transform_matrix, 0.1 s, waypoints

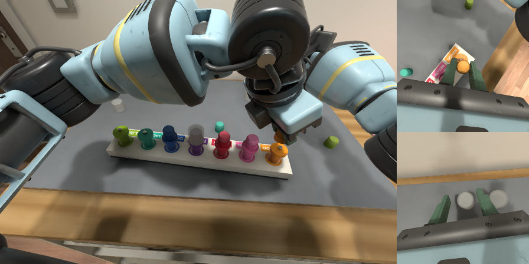R 846 -145 62, 66 23 -71, 30 -95 -3, 54. L 463 -110 143, 24 -44 -87, -88 -47 0, 25. Base. Head 10 46. Camera 218 14 371, 68 12 -72, 17 -98 0
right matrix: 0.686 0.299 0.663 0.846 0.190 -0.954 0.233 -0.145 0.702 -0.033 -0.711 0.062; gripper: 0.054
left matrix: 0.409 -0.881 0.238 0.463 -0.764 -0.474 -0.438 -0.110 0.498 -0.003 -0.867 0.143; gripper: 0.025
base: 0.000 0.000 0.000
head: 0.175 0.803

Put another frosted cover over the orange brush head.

right matrix: 0.687 0.299 0.663 0.846 0.191 -0.954 0.232 -0.148 0.702 -0.033 -0.712 0.050
left matrix: 0.412 -0.878 0.244 0.467 -0.759 -0.479 -0.441 -0.117 0.504 -0.003 -0.864 0.144; gripper: 0.000
base: -0.001 0.000 0.000
head: 0.175 0.801
